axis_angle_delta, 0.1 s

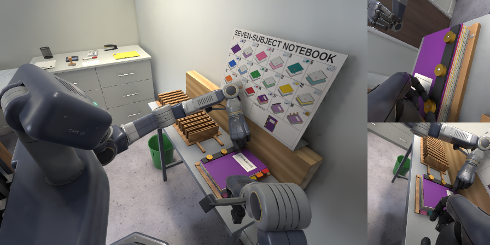R 368 -147 115, 0 0 -100, 46 89 0, 19, tips 17 24 106, 17 70 108, 6 44 74, -10 41 66, -21 39 60. L 597 64 45, 27 -21 -94, 58 81 -1, 9, tips 17 -29 107, 18 -63 108, 7 -45 63, -10 -42 56, -22 -42 51. Base. Camera 133 -320 594, 37 71 -60, 88 -47 -1

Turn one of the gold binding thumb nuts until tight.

right position: 0.0 0.0 0.0; gripper: 1.8; thumb: 0.0 0.0 0.0; index: 0.0 0.0 0.0; middle: 0.0 0.0 0.0; little: 0.0 0.0 0.0
left position: 0.0 0.0 0.0; rotation: 0.15 -0.06 0.99 0.4; gripper: 0.0; thumb: 0.2 -0.8 -0.3; index: 0.2 1.0 -0.5; middle: 0.0 0.0 0.0; ring: 0.0 -0.1 0.0; little: 0.0 0.0 0.0
base: 0.0 0.0 0.0
